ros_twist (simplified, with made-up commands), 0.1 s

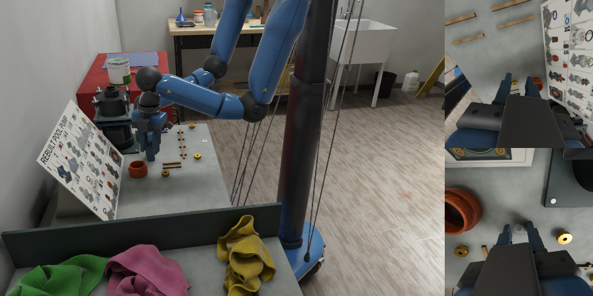R 494 -81 12, 0 0 -100, 12 -99 0, 35. L 490 174 193, 8 0 -100, 88 -47 7, 32. Base. Camera 483 1106 724, -20 -84 -50, -97 23 1

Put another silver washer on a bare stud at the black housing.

right_twist: {linear: {x: 0.000, y: 0.000, z: 0.000}, angular: {x: 0.00, y: 0.00, z: 0.00}}
right_gripper: {position: 0.019}
left_twist: {linear: {x: 0.000, y: 0.000, z: 0.000}, angular: {x: 0.00, y: 0.00, z: 0.00}}
left_gripper: {position: 0.032}
cmd_vel: {linear: {x: 0.000, y: 0.000}, angular: {z: 0.00}}
